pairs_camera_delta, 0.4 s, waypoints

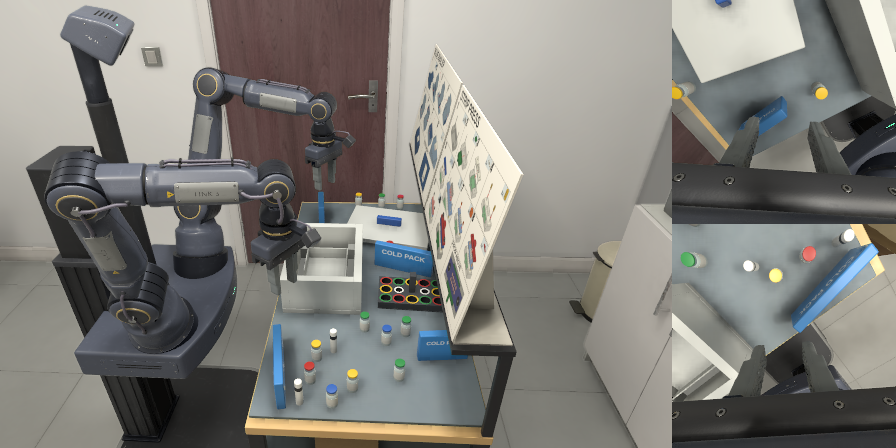R -105 117 931, 1 85 53, -60 43 -68, 37. L -32 -124 1353, 2 85 52, -63 42 -66, 50. Base. Camera 774, -2 -85 -52

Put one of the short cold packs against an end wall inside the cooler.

R: position x=-9 y=+28 z=-19 rotation rx=+0.2 ry=+22.7 rz=+13.6 grip=-3 | L: position x=-12 y=+18 z=+53 rotation rx=+0.5 ry=+23.7 rz=+14.4 grip=-16 | base forward=+0 left=+0 turn_left=+0.0
